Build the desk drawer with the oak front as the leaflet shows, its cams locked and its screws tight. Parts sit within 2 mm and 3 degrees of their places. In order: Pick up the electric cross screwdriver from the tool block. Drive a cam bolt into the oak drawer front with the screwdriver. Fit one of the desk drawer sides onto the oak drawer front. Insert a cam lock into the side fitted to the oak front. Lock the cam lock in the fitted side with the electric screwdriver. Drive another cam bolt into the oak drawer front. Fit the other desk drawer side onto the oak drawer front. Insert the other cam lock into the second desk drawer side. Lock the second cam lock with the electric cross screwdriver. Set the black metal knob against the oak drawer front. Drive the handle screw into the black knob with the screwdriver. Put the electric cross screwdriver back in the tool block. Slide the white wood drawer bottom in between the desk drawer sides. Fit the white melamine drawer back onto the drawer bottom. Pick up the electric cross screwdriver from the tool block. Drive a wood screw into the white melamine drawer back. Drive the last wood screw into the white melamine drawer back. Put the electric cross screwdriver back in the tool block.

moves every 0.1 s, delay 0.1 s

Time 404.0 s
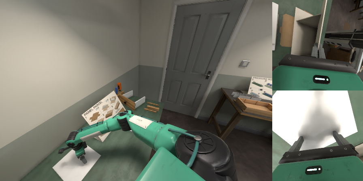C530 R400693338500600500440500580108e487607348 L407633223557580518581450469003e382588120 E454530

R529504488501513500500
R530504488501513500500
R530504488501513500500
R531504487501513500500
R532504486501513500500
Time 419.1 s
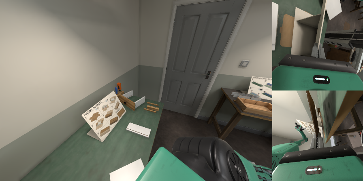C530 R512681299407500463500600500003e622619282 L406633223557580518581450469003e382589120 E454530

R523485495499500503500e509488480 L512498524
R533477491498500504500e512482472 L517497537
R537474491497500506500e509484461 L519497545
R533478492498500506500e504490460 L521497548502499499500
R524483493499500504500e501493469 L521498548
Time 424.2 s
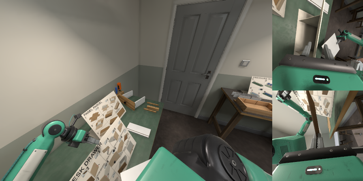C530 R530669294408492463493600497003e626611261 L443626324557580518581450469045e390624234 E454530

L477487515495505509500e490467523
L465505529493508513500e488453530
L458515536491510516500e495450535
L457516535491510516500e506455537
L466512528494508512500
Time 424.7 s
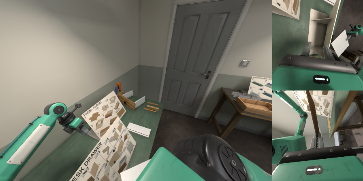C530 R530669294407492463493600497003e626611261 L425624337540592502585464463045e385605247 E454530

L476508519497505508500
L488505509
L496501502500500502500
hold
hold
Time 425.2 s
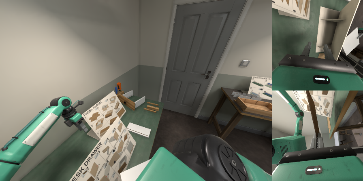C530 R530669293408492463493600497003e626611261 L416627344531595495586470459045e389594256 E454530

hold
hold
L499500498
hold
hold
L500499498
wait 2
B500499500
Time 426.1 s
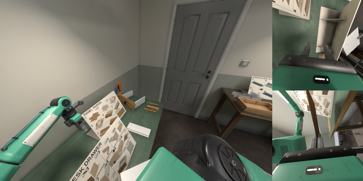C530 R530669293408492463493600497003e626611261 L416627344530595495586470459045e389595256 E454530

B502495500
B504490500
B506485499
R501500501499500501500 B508480499
B511475499
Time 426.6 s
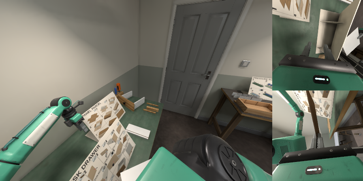C530 R531669294407492463493600497003e626611261 L416627345530595495586470459045e389595256 E454530

R500499499 B513470499
B514465499
L500499499 B515461499
B517456498
B520452498
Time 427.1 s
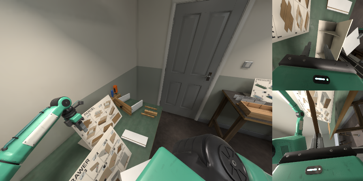C530 R531669294408491463492600496003e625611259 L416627344530595495586470459045e388594254 E454530

B521448498
B522445498
B523442498
B525440498
B526437498
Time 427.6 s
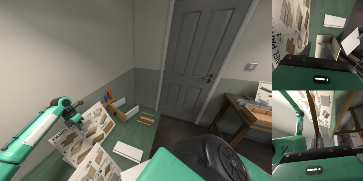C530 R531669294408491463492600496003e625611258 L416627344530595495586470459045e388594253 E454530

B526436497
B527433497
B527432498
B528431498
B528431497
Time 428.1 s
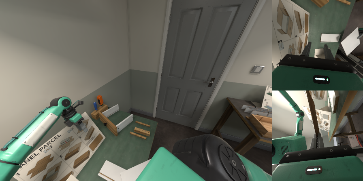C530 R531669294408491463492600496003e624611257 L416627344530595495586470459045e387594252 E454530

B528430497
B528430498
B528432498
B527433497
B526435497
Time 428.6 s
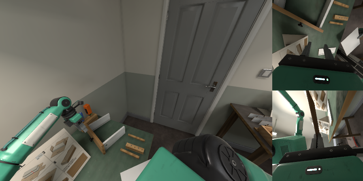C530 R530669293408491463492600496003e624611257 L415627344530595495586470459045e387594252 E454530

B526436498
B525439498
B524441498
B522445498
B521448498
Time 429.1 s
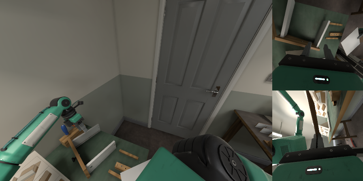C530 R530669293408491463492600496003e624611258 L415627344530595495586470460045e387595252 E454530

B519452498
B518455498
B516460498
B515464499
B513468499
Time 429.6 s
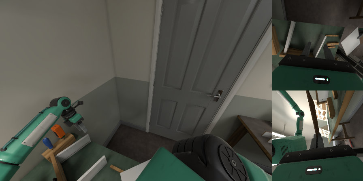C530 R530669293408491463492600496003e625611258 L415627344530595495587470460045e388595253 E454530

B511473499
B509478499
B507484499
B504489500
B502494500
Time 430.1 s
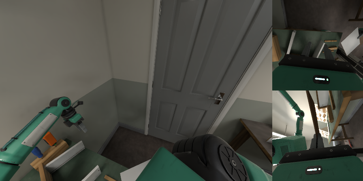C530 R530669293408491463492600496003e625611260 L415627344530595495587470460045e388595254 E454530

hold
hold
hold
hold
hold
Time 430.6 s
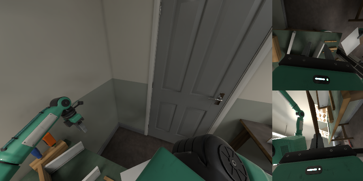C530 R530669293408491463492600496003e626611261 L415627344530595495586470459045e389595256 E454530

E508505
E531520
E564541
E596561
E614573
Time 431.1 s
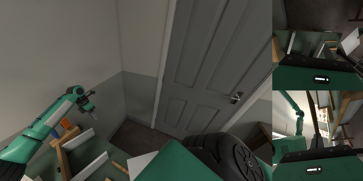C536 R540666289403491478492600498003e630609241 L435625357529595490579470446045e395592274 E463536

E615573
E597562
E564541
hold
hold
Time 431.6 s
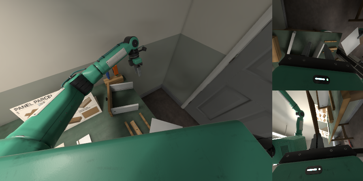C554 R565660265405491528492600502003e619602180 L506619376521595477543470415045e430586324 E493554

hold
hold
hold
hold
R500497512500499500500e494511503 L494507488501501501500
R500495527500498499500e495519511 L489517476503503503500
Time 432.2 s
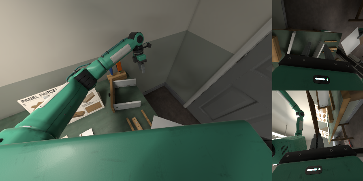C555 R566660264405492531492600502003e618602177 L510619376520595477540471413045e433586326 E494555

R501493539500497497500 L485526466505505506500e471512493
R503493547500496497500 L483530460506507508500e470509493
R504493551500495496500 L483533458506509509500e474512491
R504492552500494496500 L482534457507510510500e480515490
R503492551500494495500 L482533457507510511500e482512491
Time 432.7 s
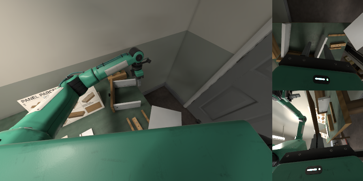C555 R567657288403498523498600501003e623611191 L502634356505599486532485406045e419593321 E494555

R503492551500494495500 L482533457506510511500e484501496
R502492550500493495500 L482533458505509510500e487499497
R501493551500492494500 L483533461504507509500
R499493550500493494500 L489531474502504506500
R497493551500493495500 L495526488
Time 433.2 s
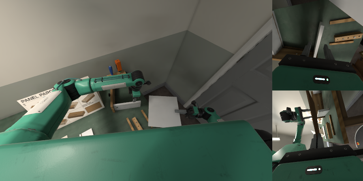C555 R568653316401508509508600501003e634617220 L493653335485599497518500402045e410596318 E494555

R494494550500493495500 L498515497500501501500
R492494550500493494500 L499505499500501500500
R490494550500493494500
R488494550500493495500
R486495549500494496500e482504561
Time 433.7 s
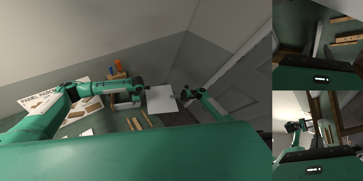C555 R565651343402518495518598502003e632622252 L492658334483599497517500401045e410600316 E494555

R485495549500495496500
R485495549501495496500
R485494547500496496500
R487494539500497497500
R491496528
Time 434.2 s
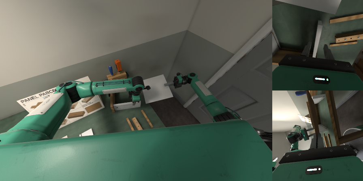C555 R557649369404525485525597504003e621623283 L492658333484599497517500401045e410600315 E494555

R495497513501499500500
hold
hold
hold
L497515500
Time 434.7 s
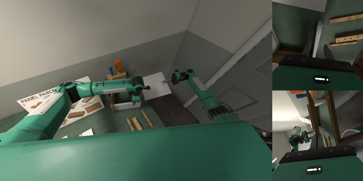C555 R556648375405526484526597505003e616621291 L492658333484599497517500401045e410600315 E494555

L495530500
L495534499
R499498499 L495530500500499500500
L496525499
L496519498500500500500
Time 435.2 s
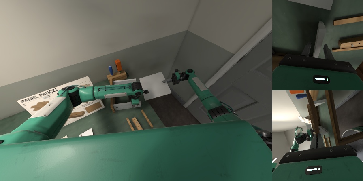C555 R556648375405526484525597505003e616621291 L491673334483599497517500402045e410605312 E494555

L497510498
hold
hold
L500499499500500500460
L500499499500500500460
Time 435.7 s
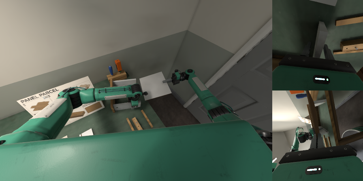C555 R556648375405526484525597505003e616621291 L490677333483599496517499401045e410607311 E494555

L499499499500500500460
L499499499501500500478
hold
hold
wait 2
L497494499500500496500
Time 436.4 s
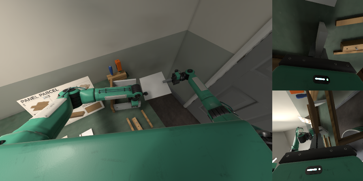C555 R556648375405526484525597505003e616621291 L490677333483598497517500401015e411607311 E494555

L496488498501500491500
R499498499499500500500 L494485498501500489500
L494485498502500490500
L494486499502500490500
L493486499502499490500e477495492
